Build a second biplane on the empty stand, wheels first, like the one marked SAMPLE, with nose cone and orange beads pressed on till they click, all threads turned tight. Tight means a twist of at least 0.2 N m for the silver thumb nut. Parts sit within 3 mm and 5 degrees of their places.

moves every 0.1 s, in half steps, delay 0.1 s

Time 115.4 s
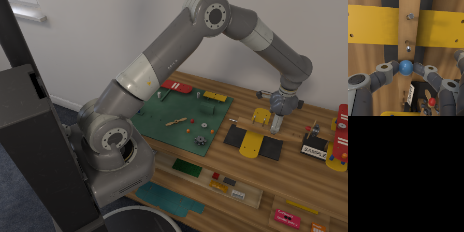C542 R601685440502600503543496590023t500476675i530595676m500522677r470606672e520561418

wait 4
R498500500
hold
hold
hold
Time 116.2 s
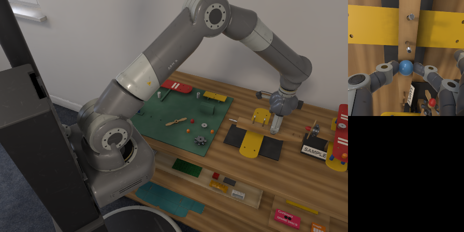C542 R601685440502600503543496590023t500476675i530595676m500522677r470606672e520561418

R500500500502502502500
R500502500
R500504500500500500500
hold
R500502500
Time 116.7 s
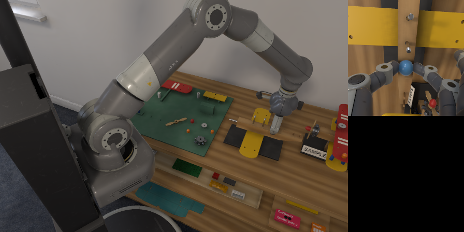C542 R601686441501600504544496590023t500476675i530595676m500522677r470606672e520562417

R500504498
R500504500
R500504500
R500502500
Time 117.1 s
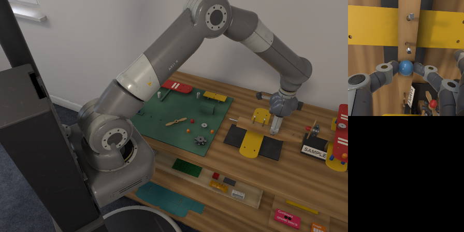C542 R601686440501600504544496590023t500476675i530595676m500522677r470606672e520562417

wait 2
Rt500505499m500493498r500501499
Rt500501500m500499500r500501500
Rt500498500m500501500
Rt500497500m500503500r500501499
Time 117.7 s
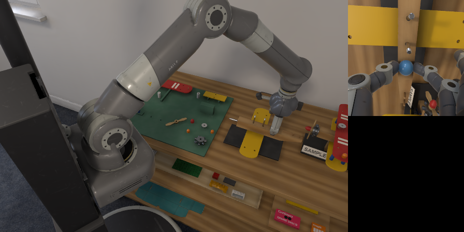C542 R601686441501600504544496590023t500476676i530595676m500522678r470605672e520562418

Rt500496500m500503500
Rt500496500m500504500
Rm500502500
Ri500513493m500502500r500509494
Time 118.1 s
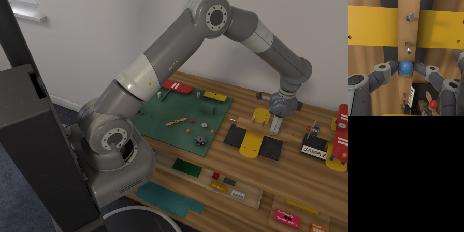C542 R601687441501600504544496590031t500472676i530595676m500526678r470606671e520562418

Ri500517491r500514490
Rt500499500i500521487
R500498500i500516489m500501500r500510492
R500494500i500512490r500507494
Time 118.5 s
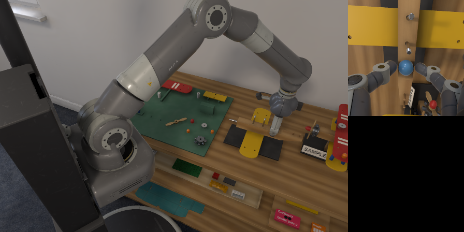C542 R601687441501600504544496590034t500470676i530610668m500528678r470617664e520562418

R498482500i500509493r500505495
R496468502500498500500i500506495
R488456507500492500500r500502498
R475448517500482500500
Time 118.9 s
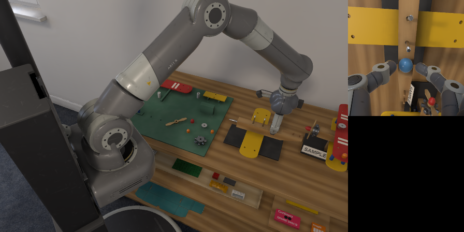C542 R600683441501600504543496590035t500470676i530624658m500528678r470623658e519560417

R457450530500472500500t500501500m500499500
R440458543500460502500t500505499i500500499m500494499r500497502
R425470552498452502500t500501500i500502498m500499500r500500501
R419480556498446500500t500505499i500501499m500494499r500498502e456468508
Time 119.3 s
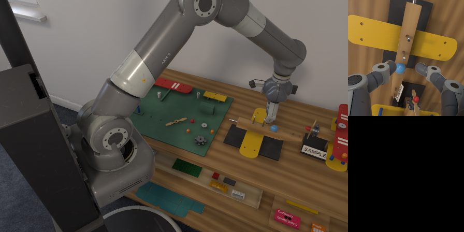C542 R591672447501600505523495597033t500470676i530622659m500527678r470624657e512552415

R415488560500444500500t500501500i500504496m500499500r500502499e458472508
R413494562500444502500t500503499i500503497m500496499r500500501
R415500562500442502500t500499500i500504496m500501500r500501499
R415502562500442500500t500500501i500503497m500501501
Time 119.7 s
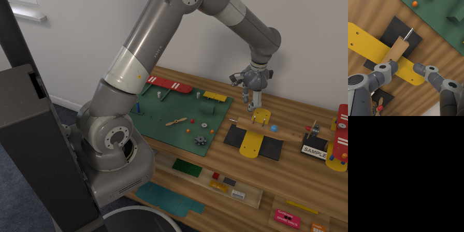C542 R572669460499600504480496598027t500473675i530620661m500523677r470624657e502545416

R413504562500444500500
R413504562502444502500i500503497
R415508562502444502500i500503497
R415508562500444502500i500503497
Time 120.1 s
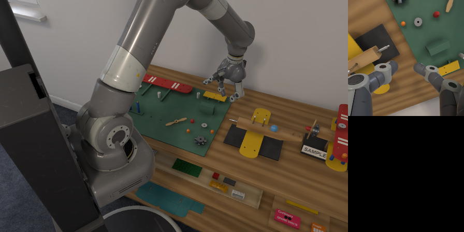C542 R553670474497600504439495579028t500473676i530619662m500525678r470624657e496542418

R413510562500444502500i500506495
R415512562500444500500i500507494
R415514560500444500500e481508529
R415514560502444502500e482510531
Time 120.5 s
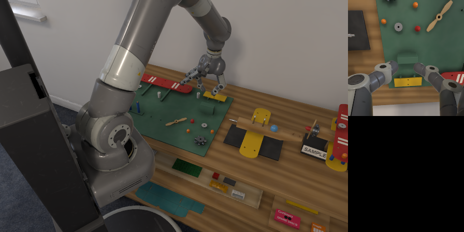C542 R536672486496600502414495551028t500473676i530620662m500525678r470625657e493543422

R415514562502444502500
R417518560500444500500
R415520560500444500500
R415522562502444502500
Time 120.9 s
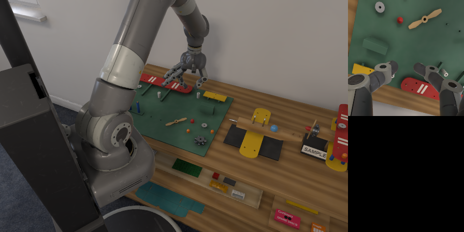C542 R517675500495600500401495508028t500473676i530625657m500525678r470625657e489546430

R417524560502446502500
R417526558500446500500
R417532558500446500500
R421538558502448500500
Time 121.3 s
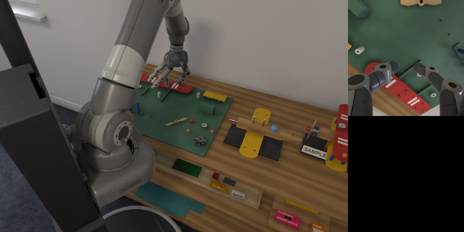C542 R499680514494600497406494466028t500473676i530625657m500525678r470625657e487553439

R431542551502454502500
R442542541500462502500
R457538530502472500500
R473530519502484500500
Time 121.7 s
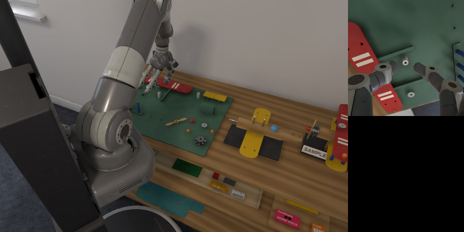C542 R480690527495600495429493430028t500473676i530625657m500525678r470625657e484564450

R488518507502492500500
R498506502
hold
R500498500
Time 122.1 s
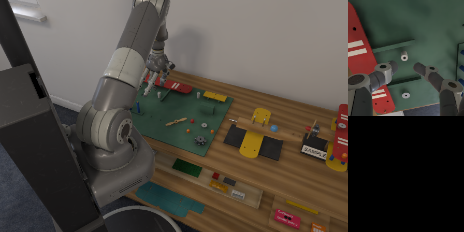C542 R477695529496600495435493425028t500473676i530625657m500525678r470625657e482567453

hold
R500502500
R500508500
R500518500
R500526500
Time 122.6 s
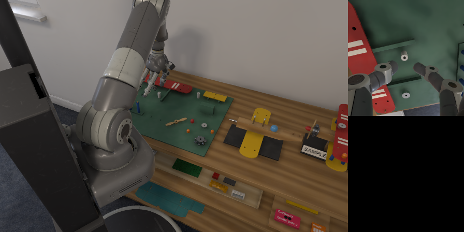C542 R477695530496600495435494425028t500473676i530625657m500525678r470625657e482568453

R500534498
R500538498e495522516
R500536500
R498530500
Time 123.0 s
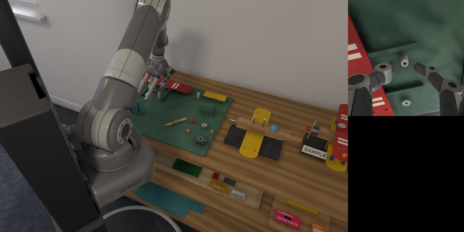C542 R477702529496600495434494425028t500473676i530625657m500525678r470625657e482572456

R500522498
R502512500
hold
R500502500
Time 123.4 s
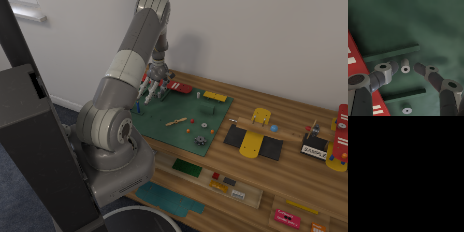C542 R477708530496600495434494425028t500473676i530625657m500525678r470625657e482575457

Rt500505500m500495500
Rt500506500
Rt500506500m500495500
Rt500506500m500494500
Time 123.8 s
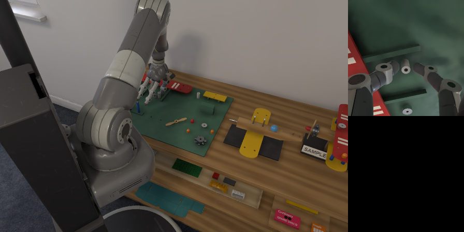C542 R477708530496600495434494425025t500475676i530625657m500523678r470625657e482575457

Rt500506500m500495500
Rt500506500m500494500
Rt500502499m500499499
Rt500504498i500499501m500493497r500498501
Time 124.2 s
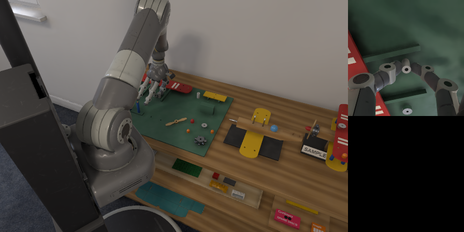C542 R477708530496600495434494425012t500482677i530625657m500517679r470625657e482575457

Rt500507497i500495504m500488495r500493506
Rt500510496i500491508m500484494r500493506
Rr500492506
R500496498t500510496i500492506r500492506
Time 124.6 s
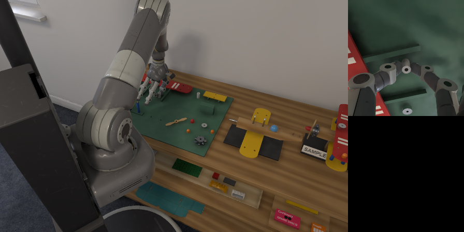C542 R477708530496600495434494425010t500482676i530620661m500516678r470620661e482575457

R500490498i500492506r500492506
R500480500i500492506r500492505
R500472500i500492505r500492505
R500468500i500495503r500492505
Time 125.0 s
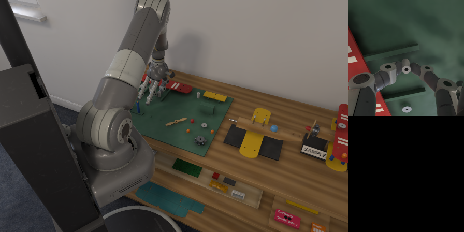C542 R477706529496600496435494425010t500483676i530611668m500516678r470611668e482574457

R500468500i500498501r500492505
R500474500i500496502r500492505
R500482500
R500490500
